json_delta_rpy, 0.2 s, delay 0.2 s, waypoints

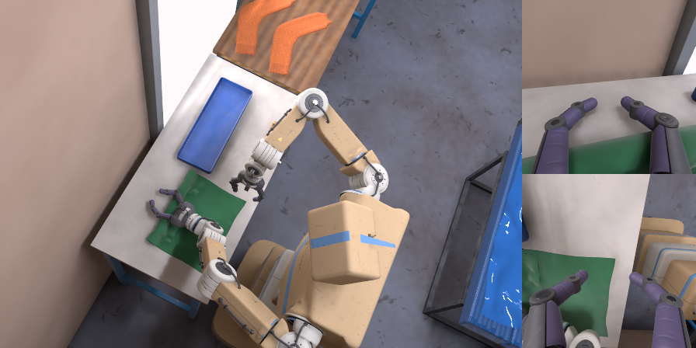R 357 -155 72, -1 11 -99, -100 -3 0, 59, tips 0 -38 146, 0 37 147. L 620 -9 28, 96 -17 -21, -17 -99 4, 33, tips 0 25 146, 0 -24 147. Base. Camera 282 463 1771, 3 -39 -92, -89 -44 15

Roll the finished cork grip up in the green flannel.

{"right": {"rotation": {"roll": -0.1, "pitch": -0.2, "yaw": 0.2}, "thumb": {"thumb_x": 0.0, "thumb_y": -0.1, "thumb_z": 0.1}, "index": {"index_x": 0.0, "index_y": 0.1, "index_z": 0.0}}, "left": {"position": {"x": -11.2, "y": 0.0, "z": 0.0}, "rotation": {"roll": 0.1, "pitch": -0.1, "yaw": -0.1}, "grip": 0.27, "thumb": {"thumb_x": 0.0, "thumb_y": 0.2, "thumb_z": -0.1}, "index": {"index_x": 0.0, "index_y": -0.8, "index_z": -0.1}}, "base": {"forward": 0.2, "left": 0.8, "turn_left": 0.1}}
